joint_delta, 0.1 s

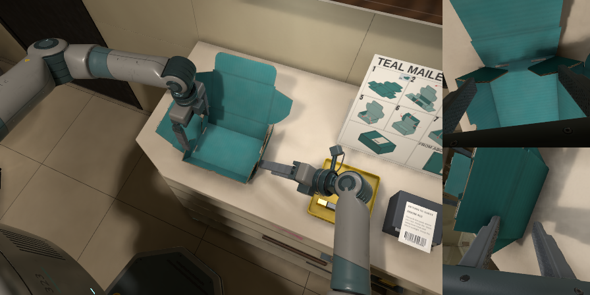R joints 37 35 -42 80 102 -72 -4, 609 -130 68, -5 83 -55, 35 -51 -79, 50. L joints 67 31 -81 101 71 -91 172, 577 131 89, -1 -1 -100, 97 24 -1, 126. Torso joints 832. Base. Camera 282 -290 934, 31 33 -89, 61 -79 -9

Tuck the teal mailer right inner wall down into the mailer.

R502499500497502498500501 L489501492499481511502501 T499 B500500500
